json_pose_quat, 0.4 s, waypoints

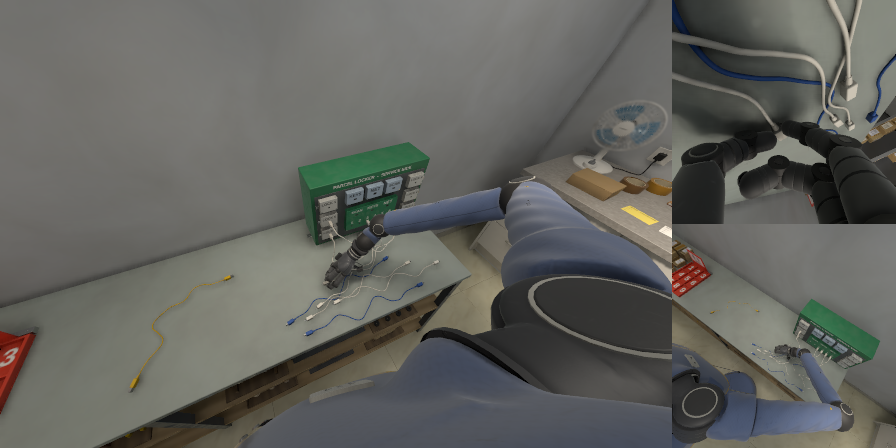R 593 -196 25, 0 67 -74, -84 40 37, 0, tips 0 -20 167, 15 5 174, -15 -25 119. Base. Head -24 47. Camera 129 -41 926, 62 -27 -73, -40 -92 0
{"arm": {"position": [0.593, -0.196, 0.025], "rotation": [0.169, -0.446, 0.820, 0.317], "gripper": 0.000, "thumb": [0.000, -0.020, 0.167], "index": [0.015, 0.005, 0.174], "middle": [-0.015, -0.025, 0.119]}, "base": [0.000, 0.000, 0.000], "head": [-0.412, 0.819]}

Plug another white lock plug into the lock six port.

{"arm": {"position": [0.582, -0.196, 0.049], "thumb": [0.000, -0.011, 0.162], "index": [0.015, -0.005, 0.169]}}
